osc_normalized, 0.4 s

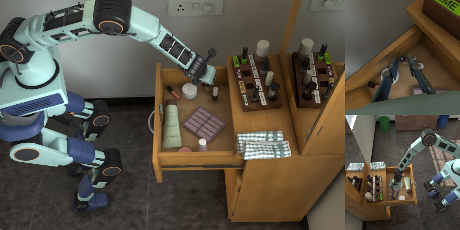R 629 -55 693, 34 38 -86, 74 -68 -1, 29. Base. Camera 281 -912 1817, 12 55 -83, 95 -30 -6

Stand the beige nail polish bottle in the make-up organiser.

[-0.001, 0.000, -0.002, 0.000, 0.000, 0.000, 0.86, 0.000, 0.000, 0.000]
